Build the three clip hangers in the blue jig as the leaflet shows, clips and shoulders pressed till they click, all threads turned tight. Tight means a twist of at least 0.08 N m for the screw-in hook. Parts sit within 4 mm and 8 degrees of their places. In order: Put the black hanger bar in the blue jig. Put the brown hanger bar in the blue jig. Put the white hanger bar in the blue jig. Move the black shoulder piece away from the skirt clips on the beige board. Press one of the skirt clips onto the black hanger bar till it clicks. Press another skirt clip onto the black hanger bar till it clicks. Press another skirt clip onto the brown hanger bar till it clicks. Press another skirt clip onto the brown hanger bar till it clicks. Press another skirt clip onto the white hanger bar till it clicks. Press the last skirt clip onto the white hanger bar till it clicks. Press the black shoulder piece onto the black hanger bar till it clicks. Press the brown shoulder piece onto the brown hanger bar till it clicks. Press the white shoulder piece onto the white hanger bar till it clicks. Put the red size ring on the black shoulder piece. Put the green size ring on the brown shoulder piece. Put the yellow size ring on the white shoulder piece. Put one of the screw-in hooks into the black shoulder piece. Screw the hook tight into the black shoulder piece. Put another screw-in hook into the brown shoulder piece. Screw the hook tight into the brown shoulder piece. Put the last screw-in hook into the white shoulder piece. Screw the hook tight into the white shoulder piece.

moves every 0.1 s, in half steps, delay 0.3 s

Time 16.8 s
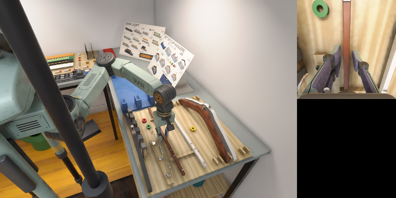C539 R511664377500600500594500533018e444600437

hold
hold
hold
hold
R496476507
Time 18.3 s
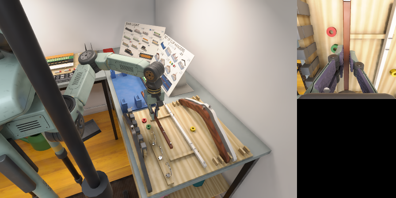C539 R498650404499600499594502533010e416599442

R458490592499500504500e445480488
R457492594e447474485
R457490594500500503500e456490490
R457492594500500503500
R457494594502500504500
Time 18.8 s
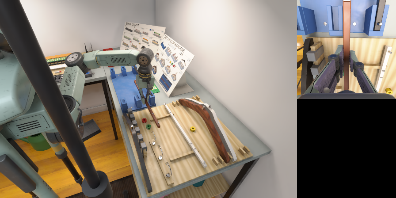C539 R487647430494600497594506533010e400598441

R457494594501500506500e479486491
R458496592499500504500e487470487
R458496592499500504500
R458498592501500506500
R457504594
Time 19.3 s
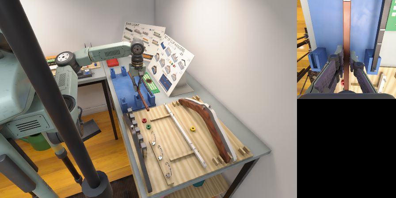C539 R475645456491600496594510532010e392596438

R462510588
R471520567
R481526542
R492518519
hold
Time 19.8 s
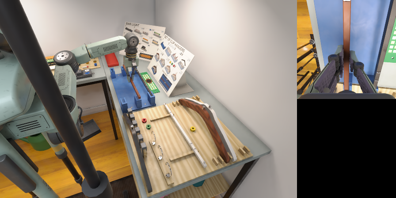C539 R463646480489599495594512532010e392598439

hold
hold
hold
hold
hold
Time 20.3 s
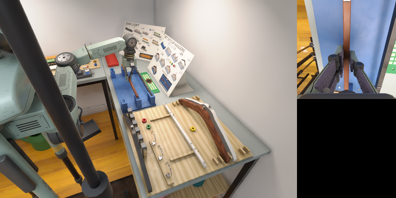C539 R461649484488599496594512532010e392599439

R501500498
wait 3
R502506501
R502514501499500502500
R500514500
R500510500
R500506497
R502504494
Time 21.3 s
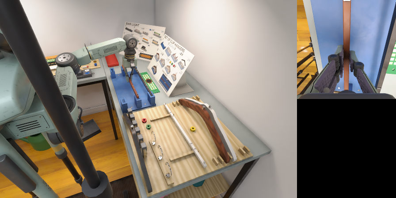C539 R462651484488599495594513532010e393601440

R505504497
R506504499
R507504501
R506504502
R504504501502500494500
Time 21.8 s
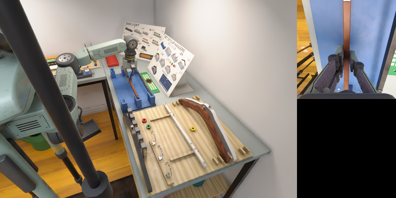C539 R462652484488599495594513532010e393601440

R502508501505500491500
R500512500506500484500
R500514500507500482500
R500508500505500488500
hold
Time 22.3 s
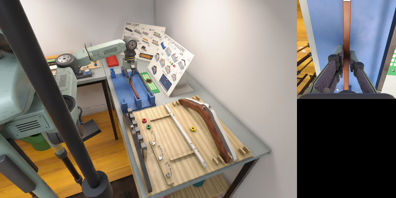C539 R462654484492600497594509533010e389603439

hold
R500502500500500500519
hold
hold
hold
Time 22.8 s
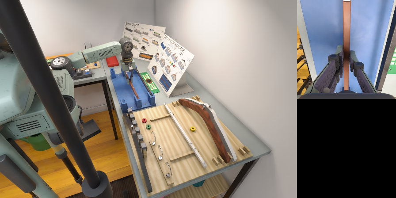C539 R462655484499600500594501533010e385604438

hold
hold
hold
hold
hold
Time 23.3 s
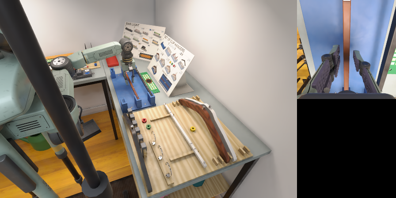C539 R462655484499600500594501533030e385604438

hold
R500502500
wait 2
R499500502
hold
R500496500
R504474495
R511452486
R531452459
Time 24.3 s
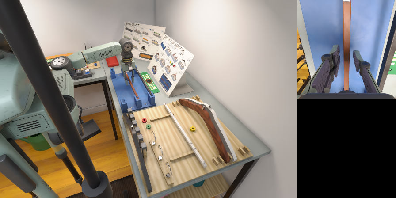C539 R462655484499600500594501533030e385604438

R550466430
R563478417
R564488413
R564492413
R564494415498500499500
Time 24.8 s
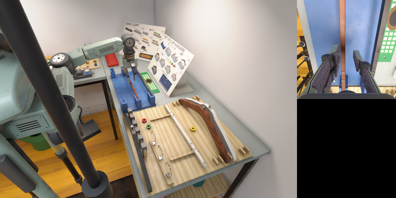C539 R470645473499600500594501533030e389598438

R564498413
R564500413
R564500413
R564502413
R563504417
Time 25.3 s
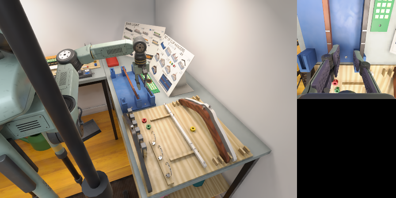C539 R487644449499600500594501533030e400594440

R563504414e565484496
R563504414
R561504416
R564504415
R564506415e585520494
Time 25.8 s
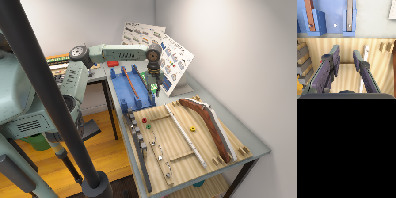C539 R505644425499600500594501533030e419590439

R563510414e586528493
R564512413500500497500
R561514416
R559520419
R545528442
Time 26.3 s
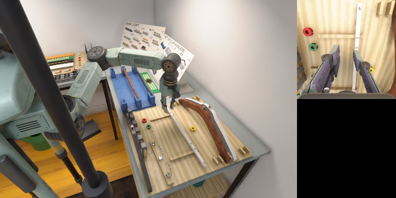C539 R523646402499600500594501533030e442593436

R528530463
R511520483
R504506495
hold
hold
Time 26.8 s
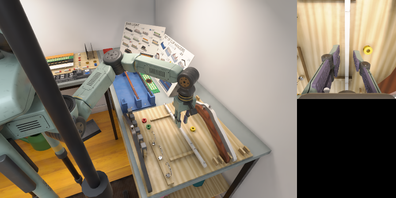C539 R535653385500600500594500533030e456594430

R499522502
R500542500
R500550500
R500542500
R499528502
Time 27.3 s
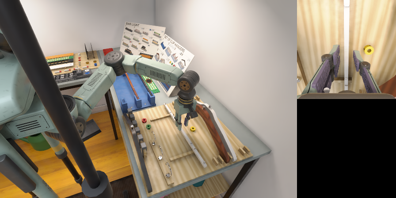C539 R535659385500600500594500533030e457597431

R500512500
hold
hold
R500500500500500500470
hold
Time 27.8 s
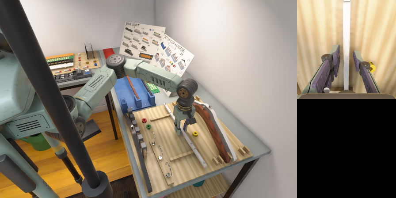C539 R535664385500600500594500533030e457600431

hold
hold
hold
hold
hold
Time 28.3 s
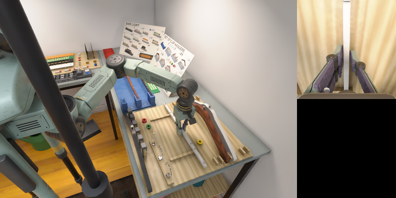C539 R535664385500600500594500533011e457600431

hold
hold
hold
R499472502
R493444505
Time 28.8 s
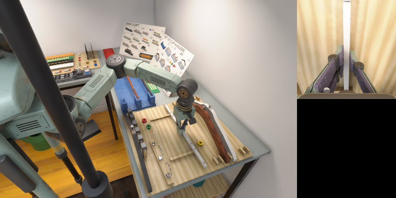C539 R535664385500600500594500533011e457600431

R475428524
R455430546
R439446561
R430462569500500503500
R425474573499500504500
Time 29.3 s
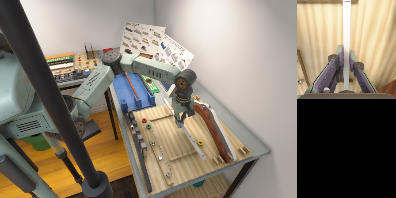C539 R530651390501600500594499533010e450593433

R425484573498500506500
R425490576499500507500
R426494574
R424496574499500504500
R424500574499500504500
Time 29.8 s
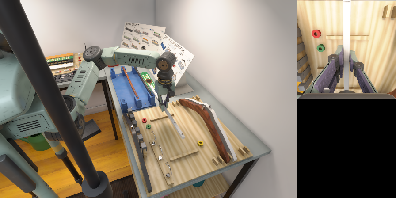C539 R510644410498600499594502533010e426592439

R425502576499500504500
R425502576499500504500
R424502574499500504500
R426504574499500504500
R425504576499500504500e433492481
